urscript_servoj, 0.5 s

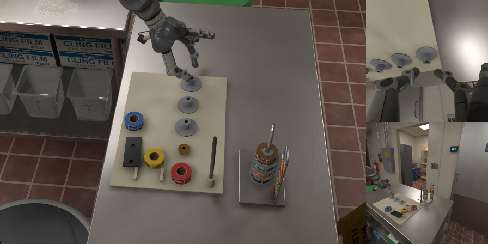R joints -58 79 -54 98 63 24 -69, 689 66 78, 41 -37 -84, 74 67 6, 35, tips 0 -30 176, 30 124 157, 0 27 178, -30 124 157. Torso joints 987. Base. Camera 233 -884 1137, 26 57 -78, 91 -41 1
servoj([-1.0145, 1.3823, -0.9347, 1.7059, 1.0952, 0.4118, -1.2092])
rq_move(197)
set_thumb([0.000, -0.030, 0.176])
set_index([0.030, 0.124, 0.157])
set_middle([0.000, 0.027, 0.178])
set_ring([-0.030, 0.124, 0.157])
set_torso([0.987])
set_base([0.000, 0.000, 0.0000])

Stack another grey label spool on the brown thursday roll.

servoj([-0.9832, 1.4112, -0.8934, 1.6738, 1.1175, 0.3776, -1.2132])
rq_move(198)
set_thumb([0.000, -0.029, 0.176])
set_index([0.030, 0.125, 0.157])
set_ring([-0.030, 0.125, 0.157])
set_base([0.000, 0.000, -0.0003])
